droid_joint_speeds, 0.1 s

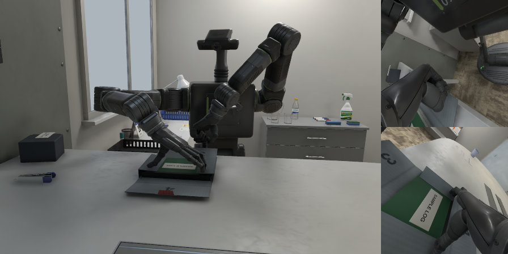R joints 99 50 -96 84 124 -65 -52, 502 -200 21, 1 1 -100, 17 99 1, 96, tips 15 -36 106, 21 130 107, 4 131 108, -12 131 105, -31 125 84. L joints 143 -1 -128 118 0 25 82, 250 -90 18, 29 -5 -96, 70 69 17, 0, tips 21 -44 80, 18 -48 125, 6 -43 74, -10 -40 67, -22 -38 60. Torso joints 376. Camera 1375 -188 346, -98 3 -21, 3 100 0

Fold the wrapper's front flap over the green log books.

[0.00, 0.00, 0.00, 0.00, 0.00, 0.00, 0.00, 0.00, 0.000, 0.000, 0.000, 0.000, 0.000, 0.000, 0.000, 0.000, 0.000, 0.000, 0.000, 0.000, 0.000, 0.000, 0.000, -0.01, 0.02, -0.02, -0.08, -0.01, 0.08, -0.02, 1.00, 0.000, 0.000, 0.000, 0.000, 0.000, 0.000, 0.000, 0.000, 0.000, 0.000, 0.000, 0.000, 0.000, 0.000, 0.000, 0.000]
